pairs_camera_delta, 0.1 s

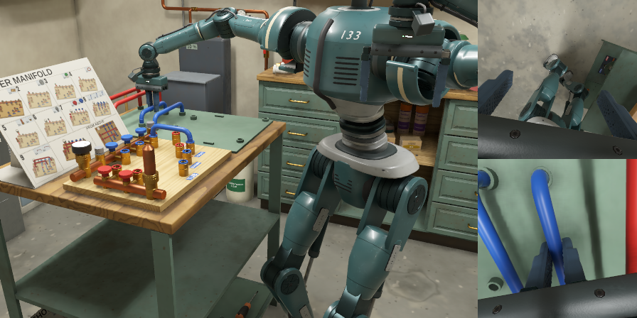R -316 -188 1711, 0 92 39, -92 -15 37, 14. L 283 -110 814, 1 92 38, -95 -12 30, 110. Base. Camera 1399, 0 -92 -39

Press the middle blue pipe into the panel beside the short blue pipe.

R: position x=+0 y=-3 z=-1 grip=-7 | base forward=+0 left=+0 turn_left=+0.0
